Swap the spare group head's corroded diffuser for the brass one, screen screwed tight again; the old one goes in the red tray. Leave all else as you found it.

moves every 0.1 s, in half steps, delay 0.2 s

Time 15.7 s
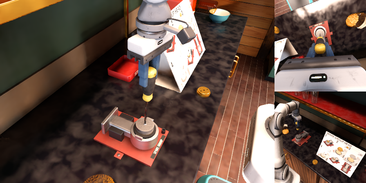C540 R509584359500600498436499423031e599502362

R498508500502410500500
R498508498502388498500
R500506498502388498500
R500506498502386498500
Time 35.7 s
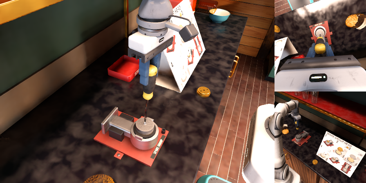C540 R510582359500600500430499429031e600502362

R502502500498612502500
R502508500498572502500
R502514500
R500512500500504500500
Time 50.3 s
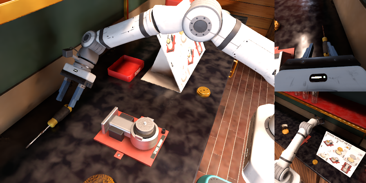C540 R443626382459565436416500555047e548551392

R609452458505512494500
R612462461507510495500
R616472465507510493500
R618480467507510493519
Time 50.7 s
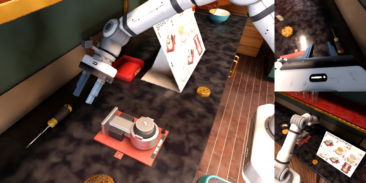C540 R463613373454568443422500563047e566525383

R620490469505508494500
R621496472505506494500
R623502474505506494500
R615510477505506494500
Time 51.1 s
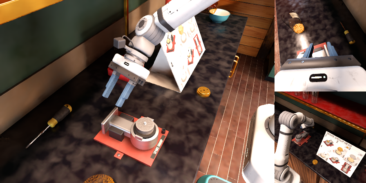C540 R487608365453572449427500568051e586509375

R576526485505504494500
R531538495504502496500
R502536498502502496500
R500524500
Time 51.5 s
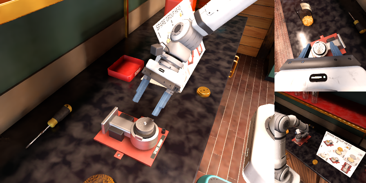C540 R510611360453576455430500572066e601502371

R502510498
R502506500
hold
R500500500
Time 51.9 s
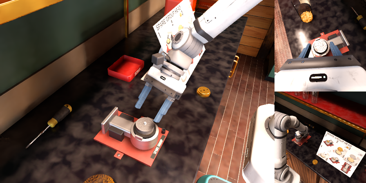C540 R510616360453576455431500572066e599503371

hold
hold
hold
R495524491
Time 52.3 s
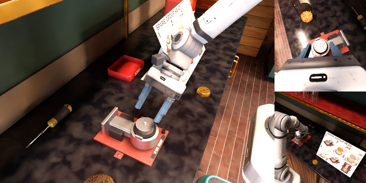C540 R510616360453576455431500572066e599503371

R489548485
R489548487
R494528495
R500512500
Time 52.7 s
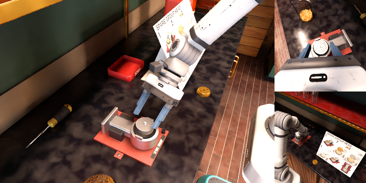C540 R509623358454577455431500572066e592505372

R502508500
hold
R500500500
hold
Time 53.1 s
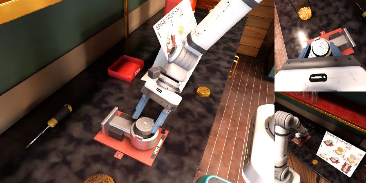C540 R509625358454577455431500572066e591506372

R500500500500500500460
R500500500500500500460
R500500500500500500460
R500500500500500500460
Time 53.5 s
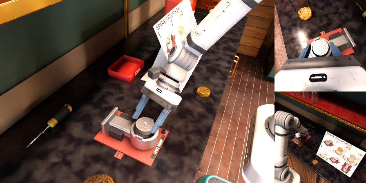C540 R509625358454577455431500572061e591506372

R500500500500500500490
R500500500500500500490
R500496500500500500490
R500492500
R500488500
R500490500
